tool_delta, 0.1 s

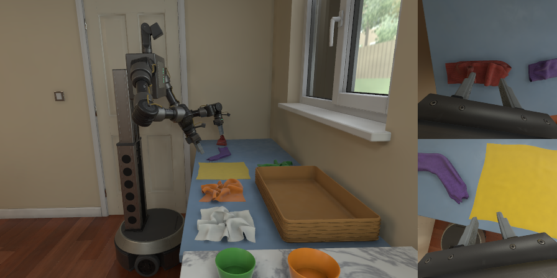R -58 402 1453, 40 90 17, 40 0 -92, 42. L 94 410 2006, 19 97 -12, -24 -7 -97, 52. Base. Camera 1299, 0 22 98, 100 2 0

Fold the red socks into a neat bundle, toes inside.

R500500500 L499510505506498507500 B500500500
